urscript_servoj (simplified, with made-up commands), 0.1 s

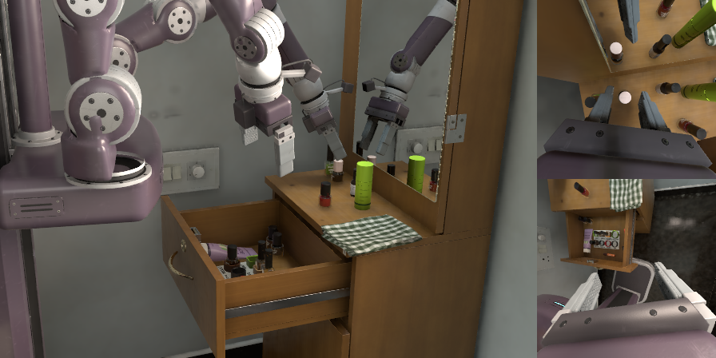R joints 4 -4 14 138 44 32 116, 322 -124 944, 16 36 -92, 39 -88 -28, 94. L joints 22 64 -7 87 51 19 101, 610 348 782, 46 -9 -89, -19 -98 0, 45. Torso joints 628. Base. Camera 79 -1214 1299, 21 92 -34, 98 -21 2
right: servoj([0.0711, -0.0649, 0.2393, 2.4032, 0.7761, 0.5566, 2.0269])
right: rq_move(0)
left: servoj([0.3806, 1.1101, -0.1173, 1.5208, 0.8951, 0.3302, 1.7543])
left: rq_move(133)
set_torso([0.628])
set_base([0.000, 0.000, 0.0000])

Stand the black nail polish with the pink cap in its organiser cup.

left: servoj([0.3776, 1.1493, -0.0996, 1.4880, 0.9539, 0.3137, 1.6953])
set_base([0.000, 0.000, -0.0001])
